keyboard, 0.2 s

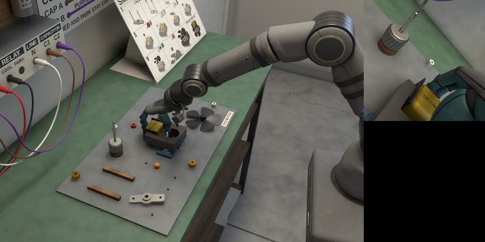R -46 708 819, 3 100 0, -90 3 43, 49, tips 12 9 105, 17 70 105, 4 70 105. Base. Camera 1608, 2 63 77, 100 -3 0

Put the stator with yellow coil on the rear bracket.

> f3 w1 x15 thumb -2 -23 7 index 1 15 4 middle 0 9 2
